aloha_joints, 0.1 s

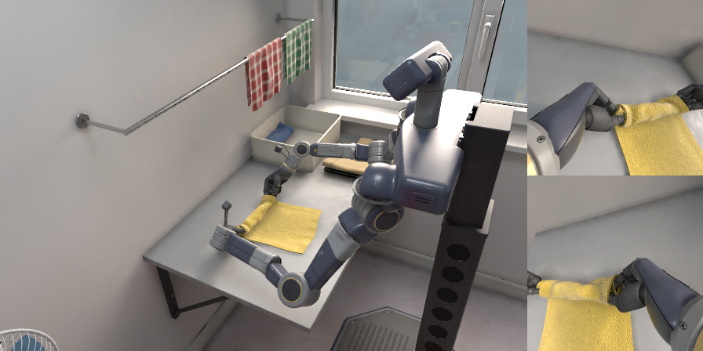R joints 42 48 -69 70 -108 57 -134, 583 -101 792, -17 79 -59, 89 -13 -43, 0, tips 15 36 123, 16 59 124, 6 43 74, -10 40 66, -22 39 59. L joints 43 47 -64 64 -97 58 -158, 587 121 795, -21 -79 -57, -95 4 30, 0, tips 17 -38 126, 16 -54 126, 7 -45 63, -10 -43 56, -22 -42 51. Torso joints 518. Base. Camera -117 1044 1808, 44 -70 -56, -87 -49 -7
[0.742, 0.816, -1.109, 1.112, -1.699, 1.010, -2.760, 0.00, 0.017, -0.038, 0.126, 0.016, -0.054, 0.126, 0.007, -0.045, 0.063, -0.010, -0.043, 0.056, -0.022, -0.042, 0.051, 0.733, 0.841, -1.204, 1.220, -1.890, 0.993, -2.333, 0.00, 0.015, 0.036, 0.123, 0.016, 0.059, 0.124, 0.006, 0.043, 0.074, -0.010, 0.040, 0.066, -0.022, 0.039, 0.059, 0.518, 0.000, 0.000, 0.000]

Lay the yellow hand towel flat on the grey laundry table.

[0.742, 0.816, -1.110, 1.112, -1.700, 1.010, -2.761, 0.00, 0.016, -0.055, 0.120, 0.019, -0.039, 0.121, 0.007, -0.045, 0.063, -0.010, -0.043, 0.056, -0.021, -0.041, 0.051, 0.754, 0.846, -1.200, 1.216, -1.872, 1.008, -2.360, 0.00, 0.016, 0.045, 0.121, 0.017, 0.051, 0.122, 0.006, 0.043, 0.072, -0.010, 0.040, 0.063, -0.021, 0.039, 0.056, 0.518, 0.000, 0.000, 0.000]
